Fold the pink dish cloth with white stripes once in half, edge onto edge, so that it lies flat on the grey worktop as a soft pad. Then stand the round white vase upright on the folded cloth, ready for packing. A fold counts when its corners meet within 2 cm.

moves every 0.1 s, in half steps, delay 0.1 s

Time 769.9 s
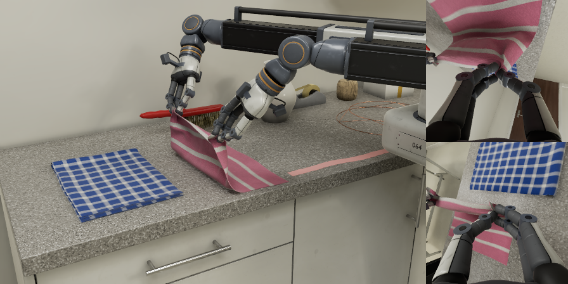C520 R470587555479576438436537568000t500493646i512504648m488501645e504542579 L498586503439576520516537408000t500508646i512495647m488495647e558542479

R475522485501512489500 L476518486508488494500
R494512492500506497500 L495508494
R511502504498500504500 L513498503500502503500
R529496513496490511500 L531494513493512511500
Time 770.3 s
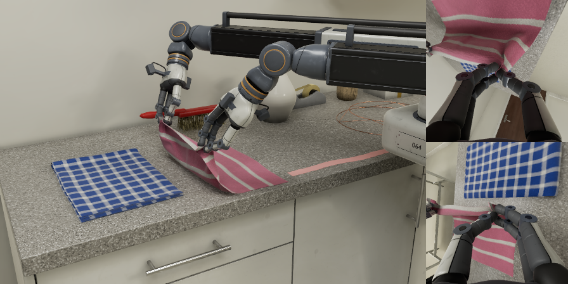C520 R464592552481578441447542573000t500493646i512504648m488501645e498545575 L492590500441579519527542413000t500508646i512495647m488495647e551544478

R539496520497482518500 L544496519489518514500
R546504522498478523500 L552504522484522515500
R550514524498476523500 L557516526483524514500
R550528524499474524500 L557530526481526515500
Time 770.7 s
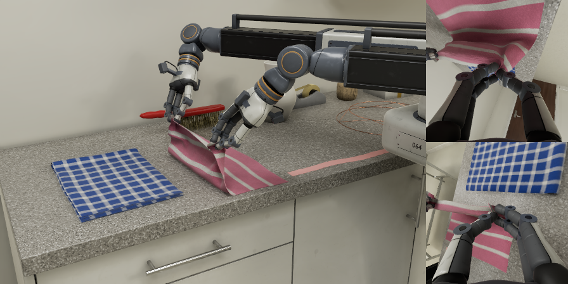C520 R471593556478574437434537566000t500493646i512504648m488501645e506548580 L500591504437574521513537408000t500508646i512495647m488495647e562546479

R549540522500474526500 L554540526480526516500
R545544520500476526500 L550544524479524515500
R541540518502478524500 L544542519480522511500
R530528514502484519500 L534532514486518509500
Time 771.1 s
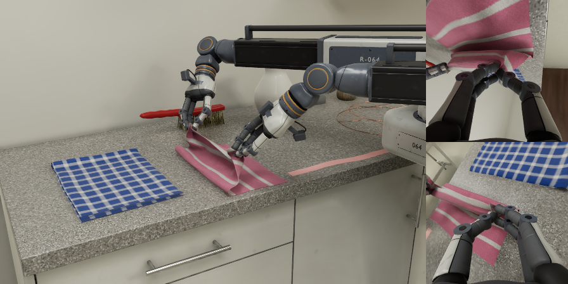C520 R481601561477570432417523551000t500493646i512504648m488501645e515557587 L511599509432570522491522403000t500508646i512495647m488495647e575555483

R519516508502488512500 L522518508491512508500
R510506502499494506500 L513508503495506504500
hold
L502498499500500500500
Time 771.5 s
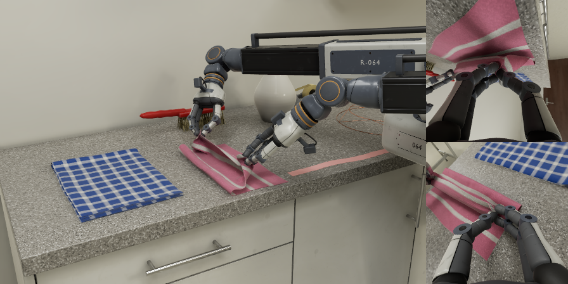C520 R486606563476568430411514543000t500493646i512504648m488501645e520562589 L516604512431568523481514403000t500508646i512495647m488495647e580560484

hold
R503498500501500502500 L503498500498500501500
R511502504501500504500 L508504504494506505500
R522506511501498507500 L515510506491512508500
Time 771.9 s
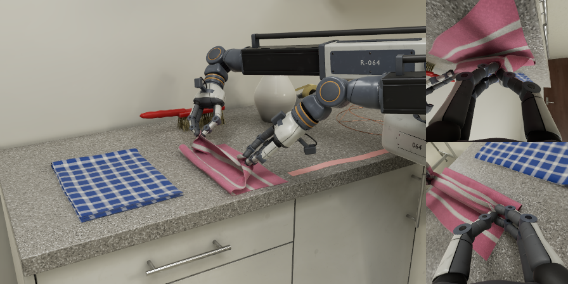C520 R486606563476568430411513544000t500493646i512504648m488501645e520562589 L517605512430568523480513403000t500508646i512495647m488495647e580560484

R530510514500498510500 L523514510492510506500
R537512517502500512500 L531516513498506504500
R541512518502502512500 L531516513501504504500
R537512517500500510500 L529516510501504504500
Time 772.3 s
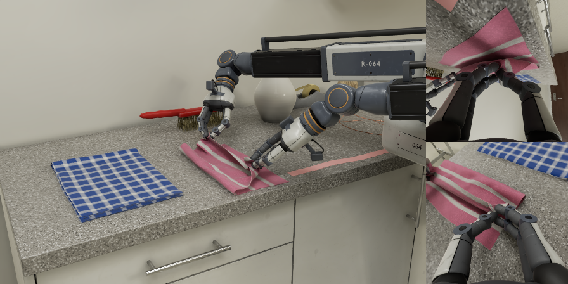C520 R493609567471566431410506543000t500493646i512504648m488501645e527565592 L522608515429566525474508404000t500508646i512495647m488495647e585564485

R529510513501500507500 L523510510
R520506509501500504500 L516506507
R512500506 L510502502
R506498501501500502500
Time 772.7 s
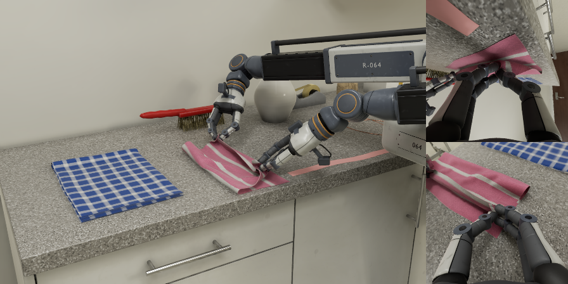C520 R498611570468565431410502543000t500493646i512504648m488501645e535568594 L526611517428564526472507404000t500508646i512495647m488495647e589567486

L502498499
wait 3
R500496497
hold
R500498497
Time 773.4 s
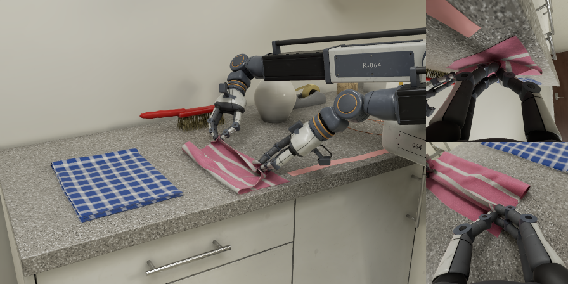C520 R498611570468565431410501543000t500493646i512504648m488501645e536568593 L526611517428565526472507404000t500508646i512495647m488495647e590567486

hold
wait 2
Rt500506497i500493497m500499499 L502498499501500502500t500494497i500505497m500505497
Rt500497499i500503499m500508501 Lt500502499i500496499m500496499
Rt500488500i500514499m500516501 Lt500512500i500487500m500486500
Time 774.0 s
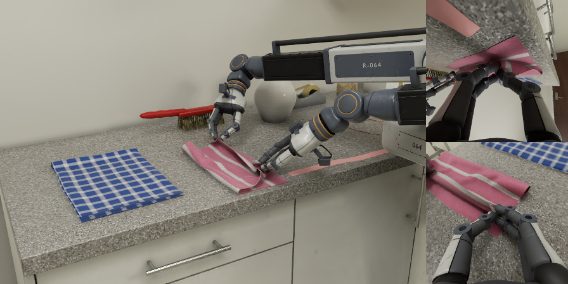C520 R498611569468565431410501543000t500493646i512504648m488502645e536568593 L526611517428564526472508404000t500508646i512495647m488495647e590567486

Rt500485500i500516499m500514500 Lt500515500i500484500m500484500
Rt500486501i500516500m500515501 Lt500514500i500486500m500486500
Rt500493500i500509500 Lt500507500i500492500m500492500
hold
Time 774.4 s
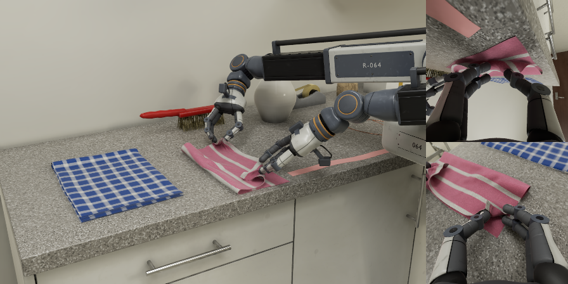C520 R498611570468565431410501543020t500479646i512518646m488516646e536568593 L526611517428564526472508404022t500521645i512481647m488481647e590567486

Lm500499500
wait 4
R501492502 L503492497
R503484503 L505484496
R504474505 L507476497
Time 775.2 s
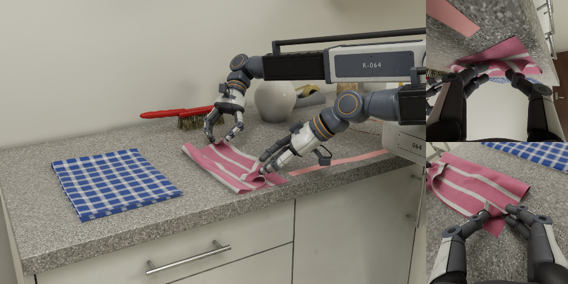C520 R498611570468565431410501543028t500477645i512522647m488522647e536568594 L526611517428564526472508404028t500523645i512478647m488478646e590567486

R506466508 L512468496
R506460511 L513460494
R506460511 L513458494
R506468508 L511468494
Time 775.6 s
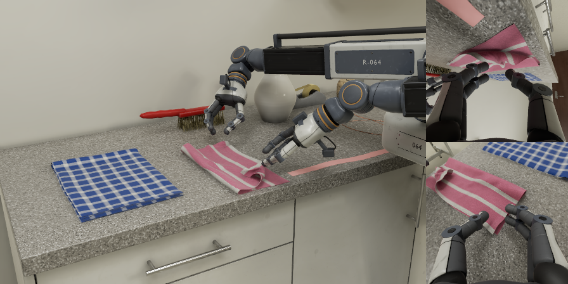C520 R499605572468565431410501543028t500477645i512522647m488522647e536563595 L528604516428564526472508404028t500523645i512478647m488478646e592562485

R505484503
L502496499
hold
hold
